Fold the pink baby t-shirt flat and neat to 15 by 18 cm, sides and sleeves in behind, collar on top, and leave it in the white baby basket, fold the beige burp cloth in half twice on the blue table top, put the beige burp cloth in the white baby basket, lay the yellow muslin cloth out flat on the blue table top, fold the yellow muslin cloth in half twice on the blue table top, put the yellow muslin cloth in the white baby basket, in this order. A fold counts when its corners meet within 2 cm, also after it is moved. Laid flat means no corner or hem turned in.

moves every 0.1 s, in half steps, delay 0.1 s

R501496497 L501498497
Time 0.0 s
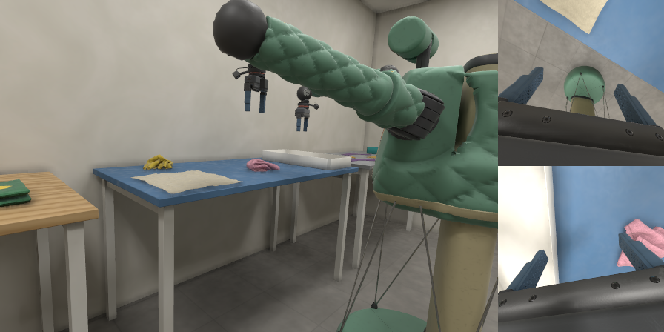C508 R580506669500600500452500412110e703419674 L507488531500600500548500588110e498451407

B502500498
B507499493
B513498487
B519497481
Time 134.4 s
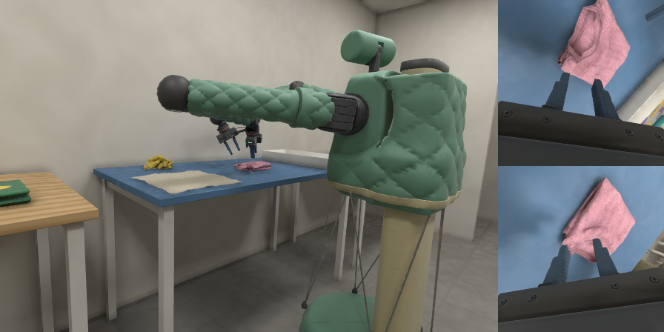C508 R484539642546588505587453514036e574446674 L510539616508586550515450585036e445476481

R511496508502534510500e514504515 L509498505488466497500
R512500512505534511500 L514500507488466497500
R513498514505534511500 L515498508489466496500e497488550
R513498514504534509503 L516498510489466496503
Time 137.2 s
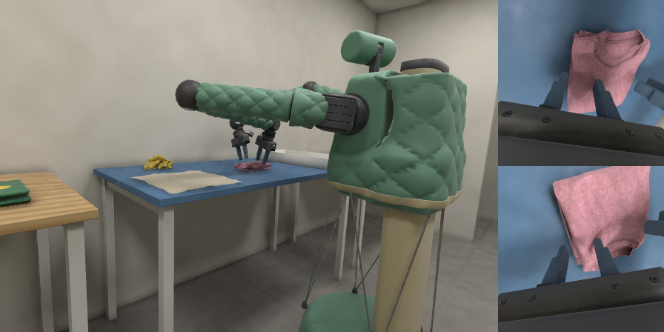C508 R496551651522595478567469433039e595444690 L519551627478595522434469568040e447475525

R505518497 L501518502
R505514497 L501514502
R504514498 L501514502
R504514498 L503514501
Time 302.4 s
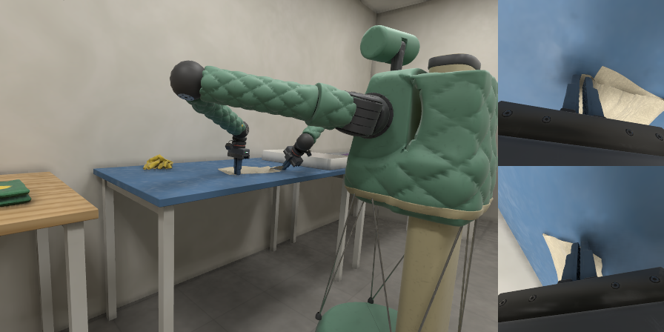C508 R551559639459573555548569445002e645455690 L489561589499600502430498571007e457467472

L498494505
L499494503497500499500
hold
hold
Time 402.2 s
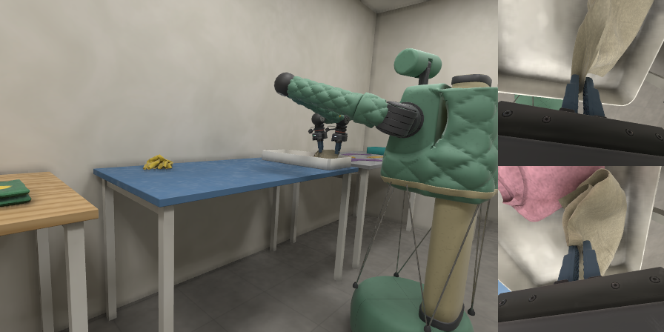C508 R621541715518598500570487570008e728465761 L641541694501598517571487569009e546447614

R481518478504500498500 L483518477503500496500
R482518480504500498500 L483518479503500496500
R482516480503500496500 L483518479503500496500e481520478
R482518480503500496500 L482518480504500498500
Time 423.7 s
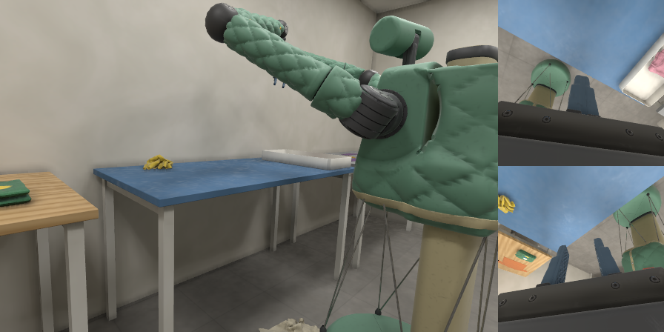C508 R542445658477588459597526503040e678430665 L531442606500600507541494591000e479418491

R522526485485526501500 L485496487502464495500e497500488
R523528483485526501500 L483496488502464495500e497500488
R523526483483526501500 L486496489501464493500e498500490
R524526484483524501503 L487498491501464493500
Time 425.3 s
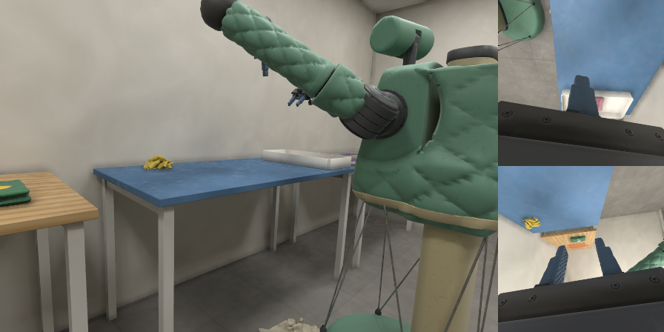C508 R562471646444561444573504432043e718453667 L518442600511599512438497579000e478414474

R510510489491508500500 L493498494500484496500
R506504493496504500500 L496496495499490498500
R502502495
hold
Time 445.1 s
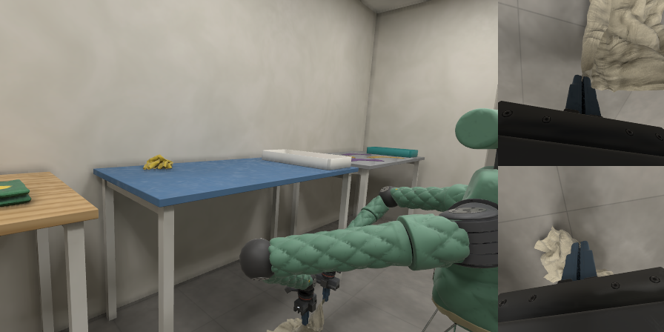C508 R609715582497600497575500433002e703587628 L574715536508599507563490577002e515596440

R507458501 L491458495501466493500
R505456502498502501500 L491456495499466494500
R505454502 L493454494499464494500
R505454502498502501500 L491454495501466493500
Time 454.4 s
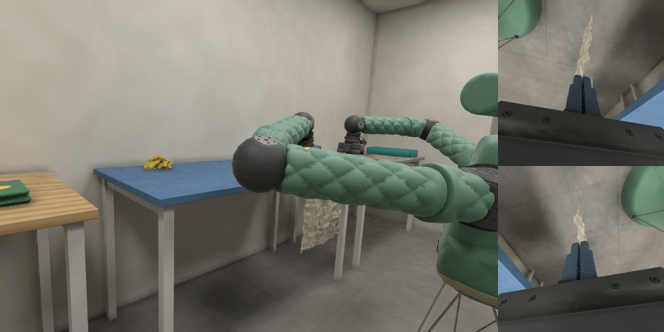C508 R620546578493599493570500428002e743492626 L564546523524594524430500572002e511516393

R503460501e493466503 L502460499e499468507
R502454499e492462502 L502456499e499462507
R504456498e492464502 L502456499e499462507
R504458498e492466502 L502458499e499464507
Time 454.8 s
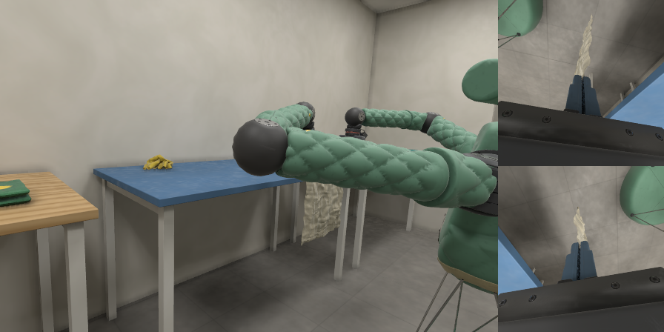C508 R620537578493599493570500429002e743483626 L564537523524594524430500572002e511508393

R502458499e492466502 L502458499e499464507
R502464499e492468502 L502464499e499468507
R502462499e492468502 L502462499e499468507
R502464499e493470503 L501464497e499470507
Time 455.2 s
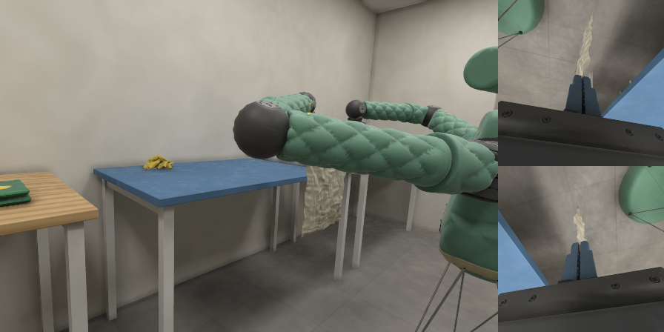C508 R620530578493599493570500429002e743475626 L564530523524594524430500572002e511500393

R502460499e493466503 L501458497e499466507
R503458501e493464503 L502458499e499464507
R503456501e492462502 L502456499e497462508
R502454499e492462502 L502454499e499460507
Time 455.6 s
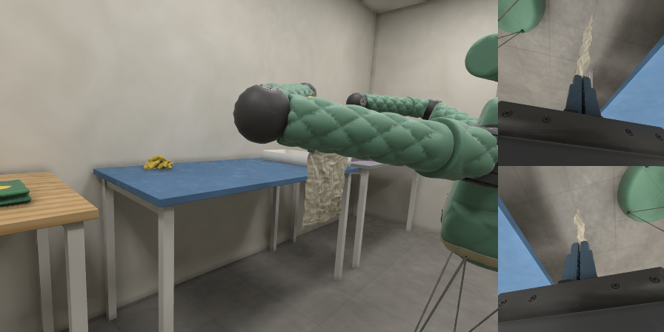C508 R620521578493599493570500428002e743466626 L564521523525594524430500572002e511491393

R502458499e492466502 L502456499e499464507
R502462499e492468502 L502462499e497468508
R502462499e493468503 L502464499e497468508
R504458498e493464503 L502458499e499464507
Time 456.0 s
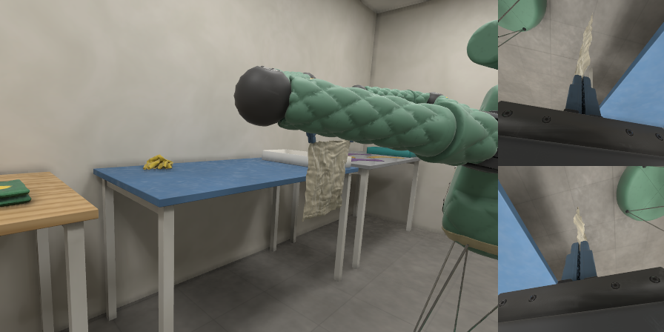C508 R620513578493599493570500428002e743458626 L564513523524594524430500572002e511483393

R504456498e492464502 L502454499e499462507
R502460499e492466502 L502460499e499466507
R502462499e490470502 L502464499e497470508
R503462501e491468504 L502462499e497468508
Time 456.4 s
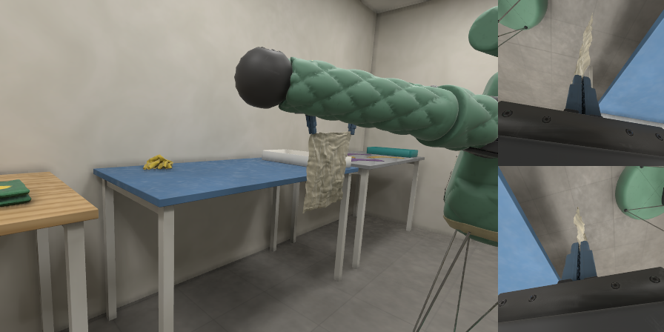C508 R620505578493599493570500429002e743450626 L564505523524594524430500572002e511474393

R503458501e493464503 L502456499e499462507
R504456498e492462502 L504454498e499460507
R504460498e490464502 L503460496e499466507
R502468499e491466504 L501468497e498468505
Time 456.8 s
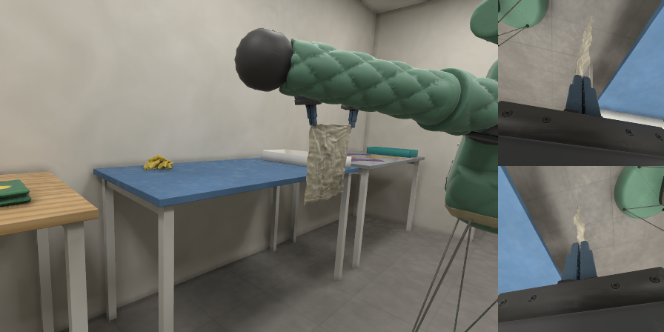C508 R620496578493599493570500429002e743441626 L564496523524594524430500572002e511466392

R502476499e490476502 L502476499e499474507
R502484499e490488502 L502484499e497486508
R502490499 L502490499
hold
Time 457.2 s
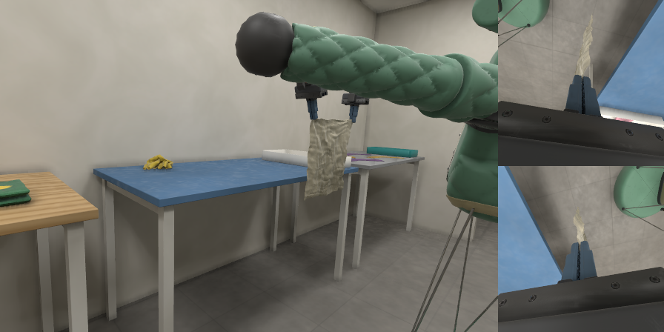C508 R620492578493599493570500429002e743436626 L564492523525594524430500572002e511461392

hold
hold
hold
hold
B500502500
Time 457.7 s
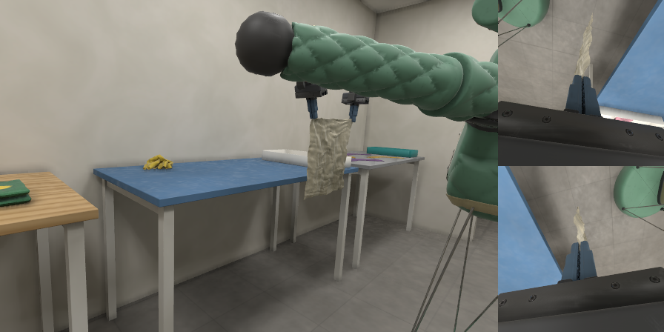C508 R620492578493599493570500429002e743437626 L564492523524594524430500572002e511461392

B501506500
R502496499 B503512500
B505519500
B506526499
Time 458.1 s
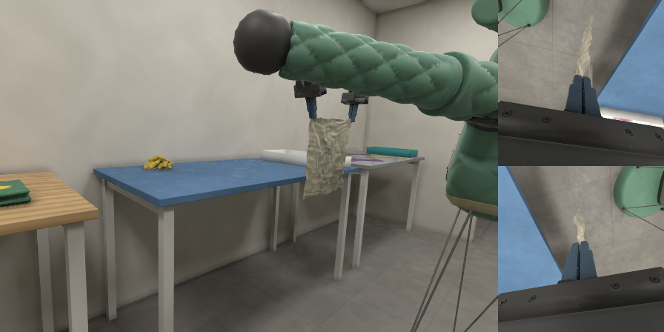C508 R617492576492599492570500428002e738437623 L560492521524594524430500572002e506461389

B507531499
B509536500
B510542500
B511547500
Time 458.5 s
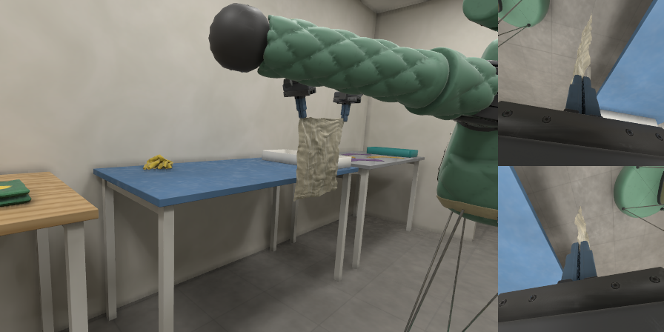C508 R605492569492599493570500428002e725437615 L548492514524594524430500572002e492461382

B512550500
B513554500
B513557500
B514559499
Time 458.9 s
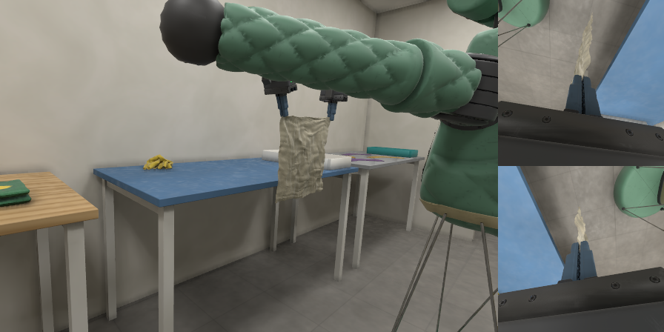C508 R582492555493599493570500428002e704437603 L525492500525594524430500572002e472461369

B515562499
B515563500
B514563500
B515564500
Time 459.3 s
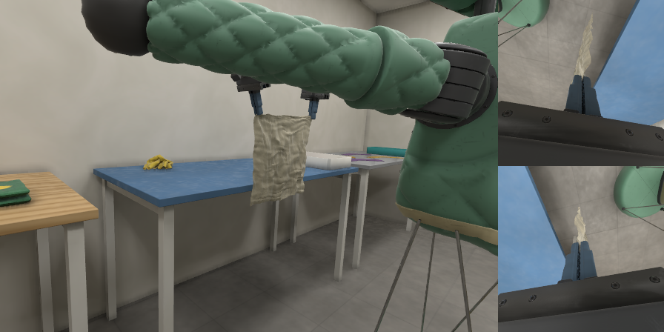C508 R560492543493599493570500428002e680437588 L504492488525594524430500572002e447461355

B515563499
B514560499
B514559500
B514557500
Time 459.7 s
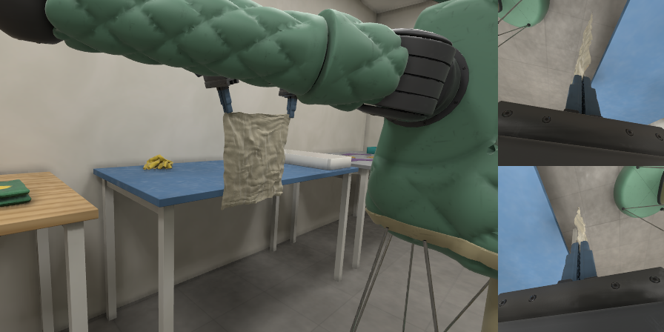C508 R537492529493599493570500428002e657437574 L480492474525594524431500572002e423461342

B512552500
B511549500
B511544500
B510539499
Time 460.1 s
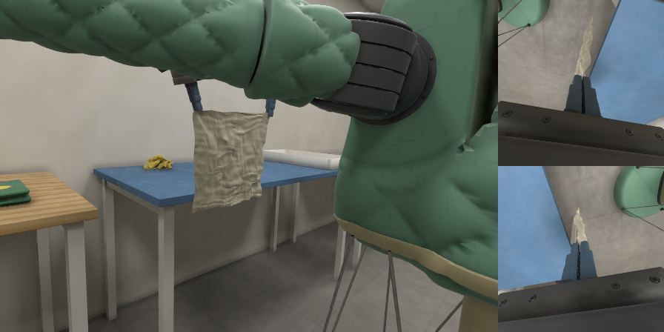C508 R514492515493599493569500428002e638437563 L458492461525594524431500572002e404461331

B508534499
B506529500
B505523500
B504516500
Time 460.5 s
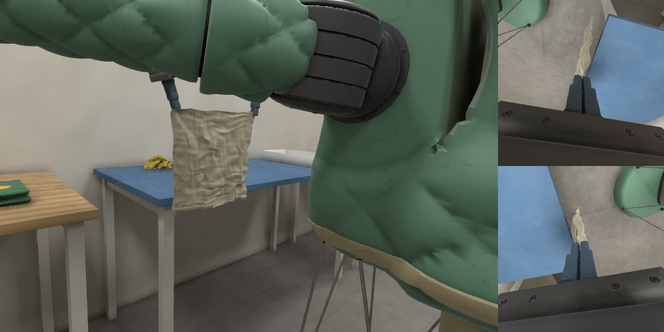C508 R504492509493599493569500428002e626437556 L447492455525594524431500572002e392461324

B502510500
hold
hold
hold
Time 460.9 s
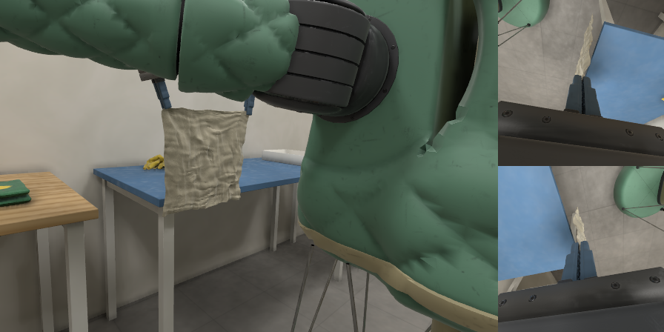C508 R501492507493599493569500428002e624437555 L444492453525594524431500572002e390461323

hold
hold
L501498497
hold
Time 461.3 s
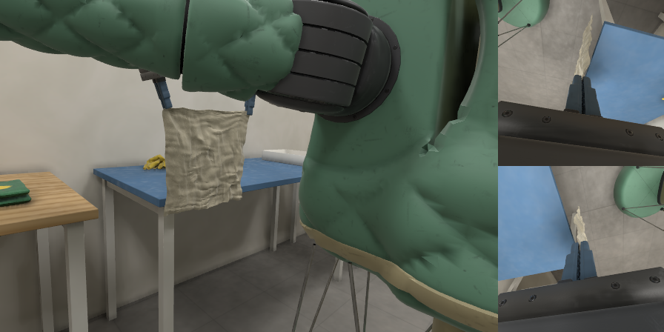C508 R501492507492599493569500428002e624437555 L444492453525594524431500572002e390461322

hold
hold
hold
hold
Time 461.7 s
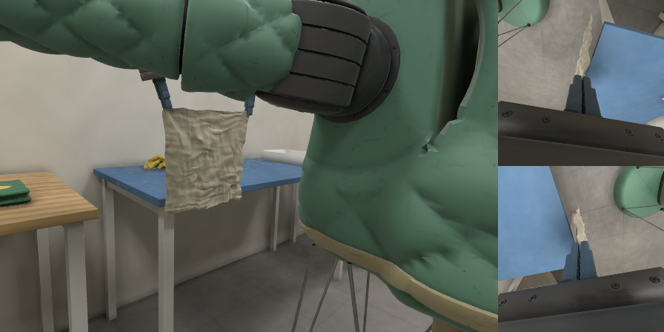C508 R501492508492599493569500428002e624437555 L444492453525594524431500572002e390461323

hold
hold
R494500510 L493498508
R483502519501500497500 L482502518
R469506533500500496500 L468506531497500499500
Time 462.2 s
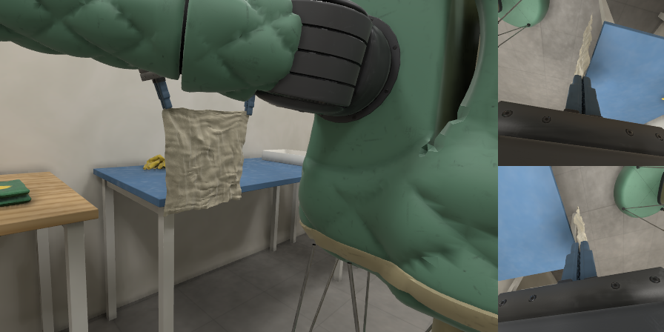C508 R499492510493600493569500428002e622437555 L442492455525594524431500572002e390462324

R459508544502498495500e453504504 L456508539496500497500
R455510550502498495500e446504503 L451510546
R453510549500500496500e446506503 L449510546499498498500
R453510549498500496500e444512504 L452510547496500497500
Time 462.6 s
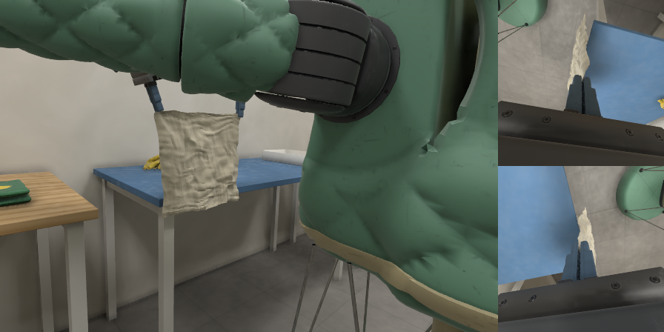C508 R490495519497600493570497429002e613437555 L433495463527594522431503572002e389463331

R453512551498500496500e444516504 L453512549496500497500
R452516554496500497500e442518503 L452516554496500497500
R450520557496500495500e439518502 L446520554495500498500
R449524555496500495500e436520501 L448522554495502498500
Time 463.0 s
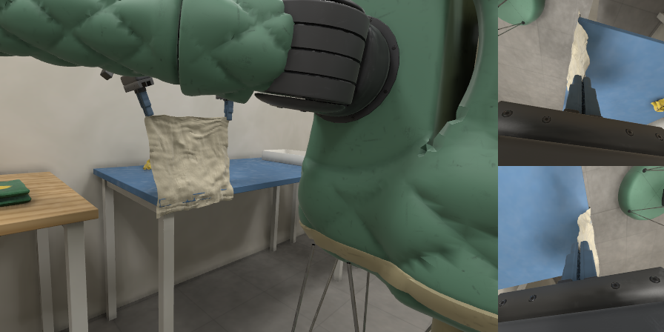C508 R477499532501599489570491429002e602440556 L420499476530594518431508572002e388465342

R451524555498500496500 L450524553496502497500
R455530550499500498500 L453528549496500497500
R456534547499500498500 L455534546e502516561
R458540547499500498500 L457540545498500501500e503520558
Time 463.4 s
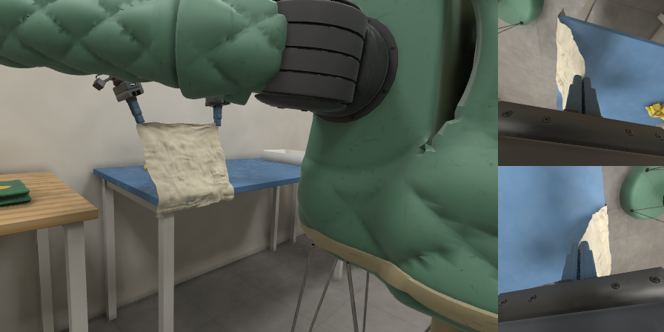C508 R467505542503599487570488429002e591444556 L410505486533593515432512573002e388468353

R460544546499500498500 L457544545497500499500e505522562
R464548541499500498500 L462546540
R467548538 L464544535
R472546533e449534495 L469546533
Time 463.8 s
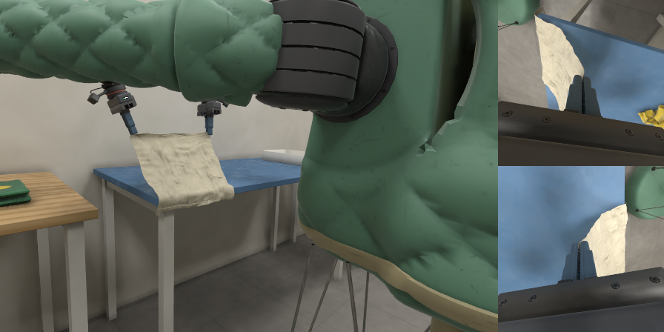C508 R458516552505599485570486430002e581451556 L401516496534593514433514572002e389472362

R473548531e450530493 L472548529
R474550530 L474546528502500504500
R475552527504502503500 L473550526
R479548526 L476548525504498503500
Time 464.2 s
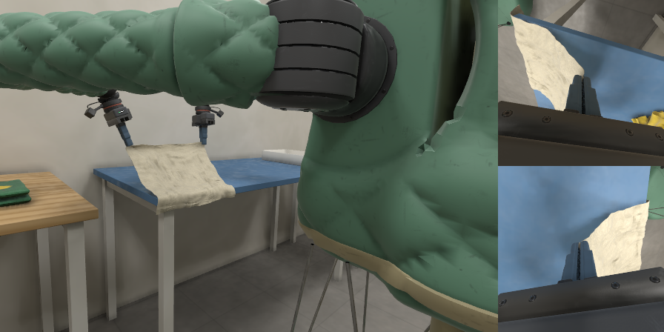C508 R451527558505599486570486430002e574456555 L394527503533593514433513573002e390477369

R483542524504500503500 L481542520504498503500
R488530517 L486528513502500504500
R494520510e474518492 L493518508502500504500
R500506504501500502500e480512494 L497506504
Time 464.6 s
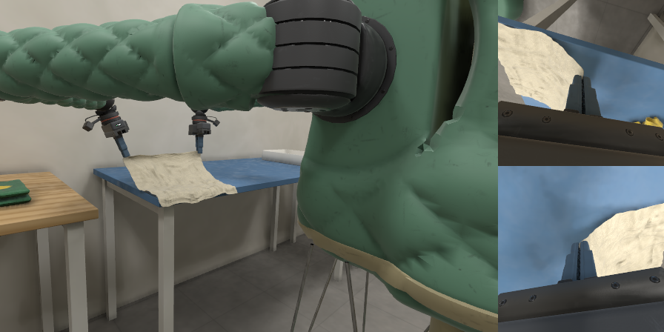C508 R447536563503599487570489429002e571460555 L390536507532593516432511573002e390481372

hold
hold
hold
hold
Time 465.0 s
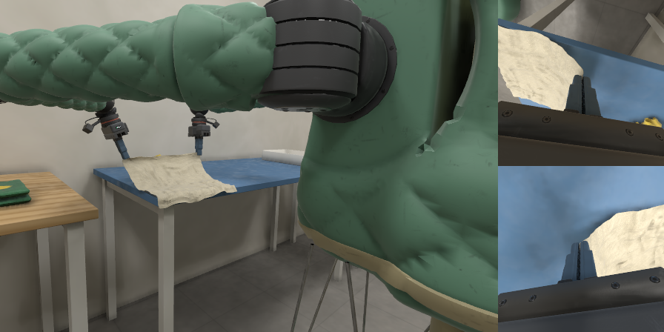C508 R447537563503599487570489429002e571460555 L390537508532593517432510572002e390481372

hold
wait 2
R513476490503500501500 L510476489
R522454481 L521454479503500501500
R533432471504500503500 L531432467506500499500
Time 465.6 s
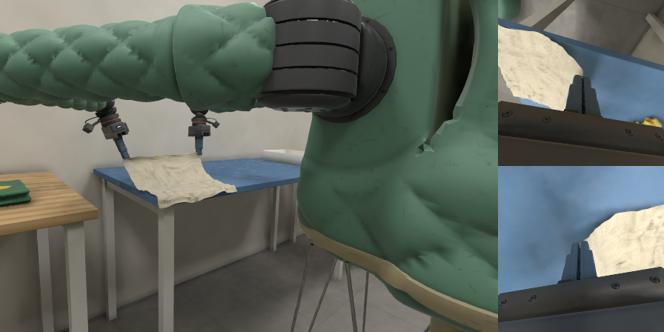C508 R448532561502599489570491429002e574458555 L391533506531593518432509572002e390479369

R542422462504500503500e530470503 L537418458508498498500e496476464
R545418459504500503500e534466502 L540416454508498498500
R546420456e533466500 L542420453506500499500
R547426455501502502500e533470500 L544428453505500497500
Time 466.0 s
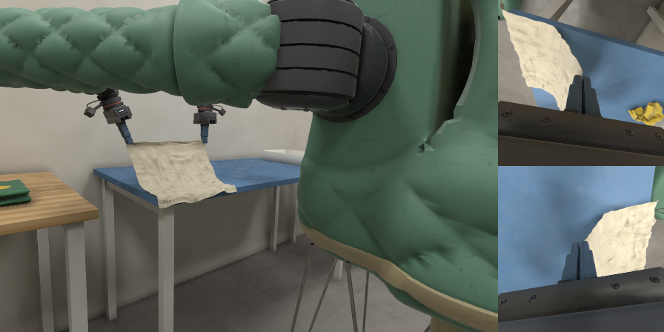C508 R456518554499600491570494429002e585449556 L399518498532592523431506572002e388473357

R547432455502502504500e536476501 L544432453505498497500
R549438454504500503500e535476499 L545436450507498497500
R549440454504500503500e532476498 L545438450508500498500
R550442452503500501500e530480499 L546442447508500498500
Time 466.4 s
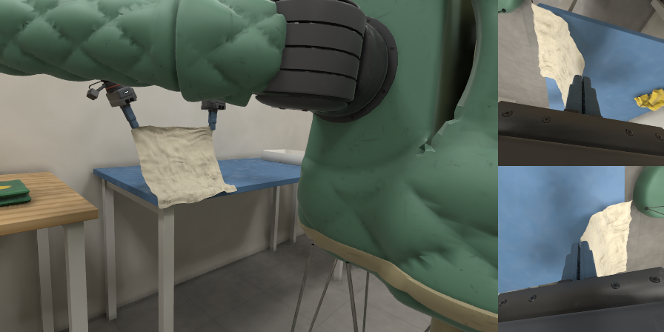C508 R465504544497600493570497429002e596442556 L408505488533590529430503572002e388470344

R552448451503500501500e530484499 L548446446507500497500
R551458449503500501500e528486498 L548458446505500497500
R550468452e528490498 L546468447505500497500
R551480449500500500500e529494500 L547476445
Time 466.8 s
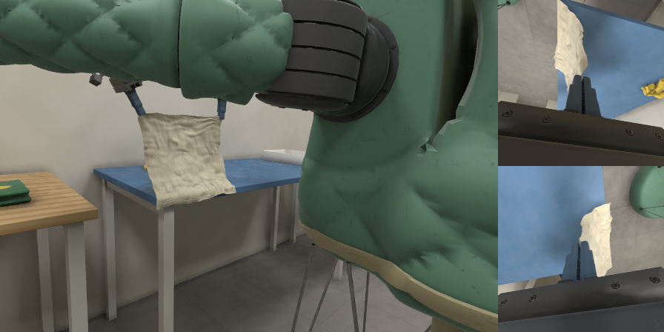C508 R477494532495600495570500428002e605437555 L419494475535587534430500572002e388468333

R556488445e529498500 L551486440503500496500
R558492439e529496500 L553492435
R561498433 L555496429501500497500
R559498434 L553496430501500497500
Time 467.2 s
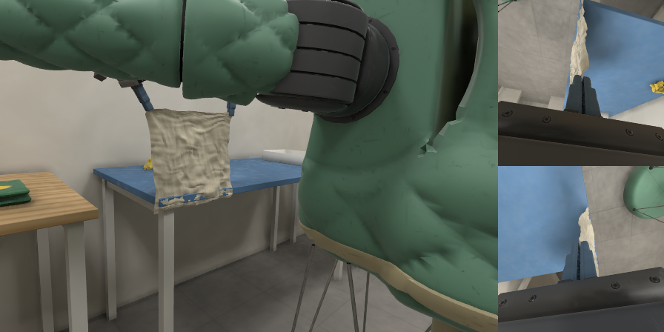C508 R487493520495600495570500428002e613436555 L429493464537586536430500572002e390469320

R551498445 L546496438501500497500
R534498464e508496498 L531498459
R518504482e500498500 L515502480
R509514496 L506512493
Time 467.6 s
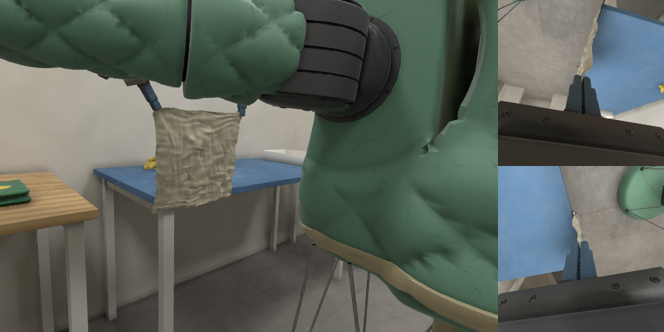C508 R495493510495600495570500429002e617435555 L437493453538585537430500571002e391470312

R505526502 L501524497
R504532503 L500532500
R504534503 L500532500e498508505
R503528505 L498528501
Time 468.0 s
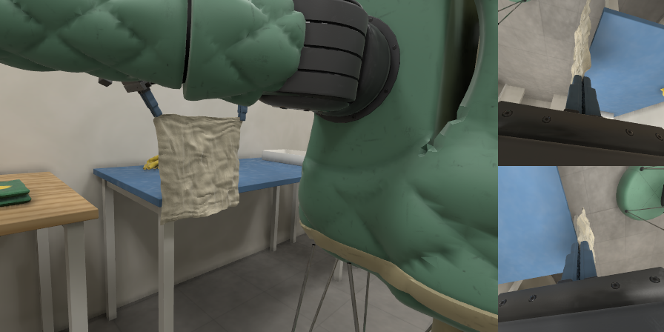C508 R495499510495600495570500428002e616438556 L437499454539585537430501572002e391472311

R500522509 L495520503
R488516517 L484514512
R477512526499500498500e470508503 L474510524498500501500
R469508537e466506503 L465508534497500499500
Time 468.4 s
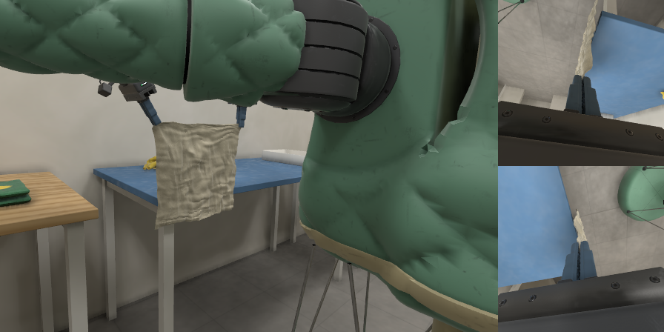C508 R492504513495600494570499429002e614440556 L435504456539585537430501572002e391474314

R463508544499500498500e461508503 L460508541497502499500
R461510548498500496500 L456508543497502499500
R459510548498500496500 L455508546497500499500
R456512552498500496500 L452510547495500498500
